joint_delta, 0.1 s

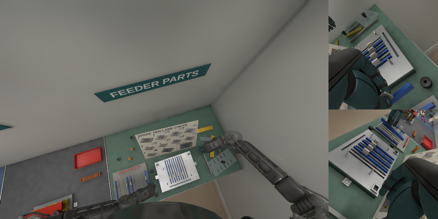R joints -12 54 -28 98 -96 66 75, 251 -297 142, 0 0 -100, -38 93 0, 42, tips 15 19 124, 21 75 125, 4 76 125, -12 76 122. L joints -21 50 -76 110 -36 -27 32, 1 96 100, 4 4 -100, -30 95 3, 1, tips 15 -39 124, 21 -55 125, 4 -56 125, -13 -50 122. Torso joints 734. Base. Head 0 69. Camera 216 0 992, 36 0 -93, 0 -100 0

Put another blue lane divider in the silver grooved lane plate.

R499500500500501500500500t501500499i500500499m500500500r500500500 L555429458481544449463499t500497499i500503499m500502499r500500500 B500500500 E500499
